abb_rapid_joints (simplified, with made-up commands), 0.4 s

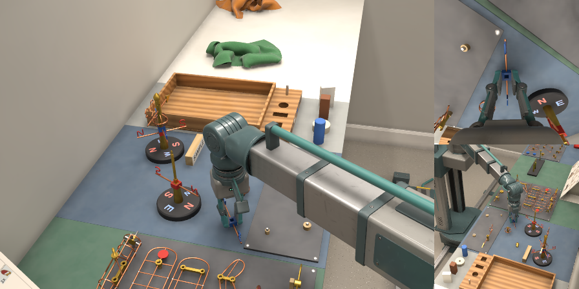R joints 35 85 101 101 0 -85 22, 589 -380 12, 0 0 -100, 84 55 0, 17. Torso joints 618. Base. Camera 365 333 784, 26 -75 -61, -96 -29 -5
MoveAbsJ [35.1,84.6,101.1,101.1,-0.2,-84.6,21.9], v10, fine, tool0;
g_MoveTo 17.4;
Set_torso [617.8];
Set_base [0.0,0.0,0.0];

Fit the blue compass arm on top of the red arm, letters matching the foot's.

MoveAbsJ [35.0,87.1,101.9,101.9,0.0,-87.0,25.4], v30, fine, tool0;
g_MoveTo 9.3;
Set_base [0.0,-0.2,0.0];
